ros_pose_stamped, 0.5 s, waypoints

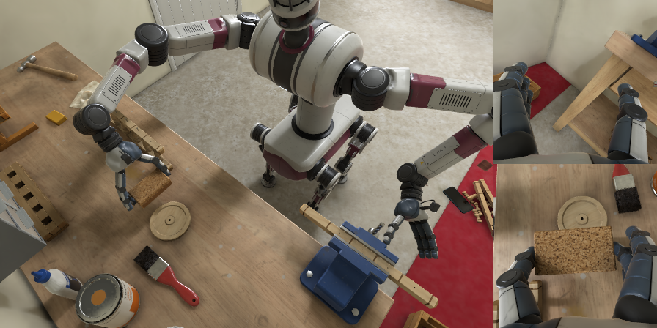R 797 -85 897, 0 61 -79, 100 0 0, 104, tips 0 -63 145, 23 78 145, 0 59 147, -23 78 145. L 383 573 723, 88 44 -20, 48 -79 37, 126, tips 0 76 145, 23 -74 147, 0 -75 147, -23 -74 147. Camera 892 441 1629, -38 -41 -83, -67 74 -6
right_pose: {position: {x: 0.7969, y: -0.0852, z: 0.8970}, orientation: {x: -0.669, y: -0.670, z: -0.228, w: 0.228}}
right_gripper: {position: 0.1045}
right_thumb: {thumb_x: 0.0000, thumb_y: -0.0633, thumb_z: 0.1454}
right_index: {index_x: 0.0230, index_y: 0.0776, index_z: 0.1447}
right_middle: {middle_x: 0.0000, middle_y: 0.0589, middle_z: 0.1469}
right_ring: {ring_x: -0.0230, ring_y: 0.0775, ring_z: 0.1447}
left_pose: {position: {x: 0.3832, y: 0.5730, z: 0.7230}, orientation: {x: -0.705, y: -0.321, z: -0.632, w: 0.025}}
left_gripper: {position: 0.1261}
left_thumb: {thumb_x: 0.0000, thumb_y: 0.0756, thumb_z: 0.1449}
left_index: {index_x: 0.0230, index_y: -0.0736, index_z: 0.1469}
left_middle: {middle_x: 0.0000, middle_y: -0.0745, middle_z: 0.1468}
left_ring: {ring_x: -0.0230, ring_y: -0.0738, ring_z: 0.1470}

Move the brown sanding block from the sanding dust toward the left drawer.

right_pose: {position: {x: 0.7209, y: 0.0963, z: 0.8984}, orientation: {x: -0.668, y: -0.670, z: -0.229, w: 0.229}}
right_gripper: {position: 0.0900}
right_thumb: {thumb_x: 0.0000, thumb_y: -0.0489, thumb_z: 0.1474}
right_index: {index_x: 0.0230, index_y: 0.0776, index_z: 0.1446}
right_middle: {middle_x: 0.0000, middle_y: 0.0352, middle_z: 0.1478}
right_ring: {ring_x: -0.0230, ring_y: 0.0784, ring_z: 0.1447}
left_pose: {position: {x: 0.3830, y: 0.5732, z: 0.7230}, orientation: {x: -0.705, y: -0.321, z: -0.632, w: 0.025}}
left_thumb: {thumb_x: 0.0000, thumb_y: 0.0758, thumb_z: 0.1448}
left_index: {index_x: 0.0230, index_y: -0.0735, index_z: 0.1469}
left_middle: {middle_x: 0.0000, middle_y: -0.0745, middle_z: 0.1469}
